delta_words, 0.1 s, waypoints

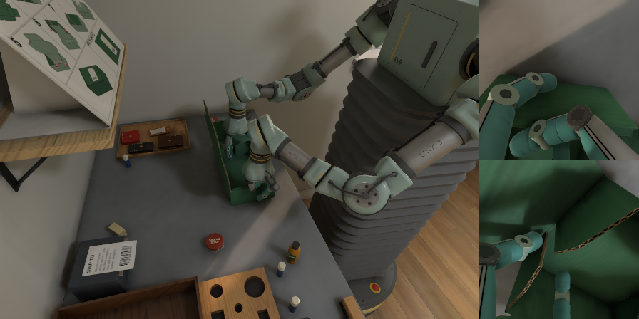R -6 654 765, -5 99 -11, 46 -7 -88, 99, tips 0 -29 148, 92 56 130, -28 21 147. L 62 648 549, -4 100 -5, -56 -6 -83, 41, tips 0 -36 100, 16 -2 147, -30 -14 149. Base. Camera 696, 2 67 74, 100 -2 0

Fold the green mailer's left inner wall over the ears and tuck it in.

R right 7 up 98 away 24 tipnear 1 ccw 7 tipright 1 open 5t500495499i505500497m498498500 L right 2 down 7 away 1 tipnear 1 close 18t500511514i499499500m500500499 B500500500
